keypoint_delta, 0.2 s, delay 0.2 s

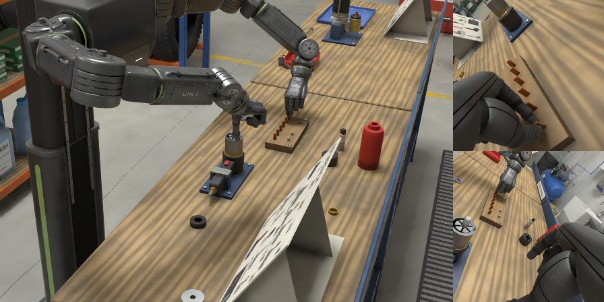R 76 713 1379, 7 99 16, 66 -16 74, 38, tips 12 4 105, 12 73 105, 5 37 62, -8 34 55, -18 33 50. L 231 877 1823, 0 100 0, 35 0 94, 0, tips 13 -32 105, 14 -45 106, 5 -37 62, -9 -33 55, -18 -33 50. Base. Camera 920, 2 49 87, 100 -4 0

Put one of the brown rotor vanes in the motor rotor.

R500500500503499504497501497t500500500i500500500m500500499r500500499l500500500 L499487500t501494497i501507498m500500497r500500497l501500498 B500500500
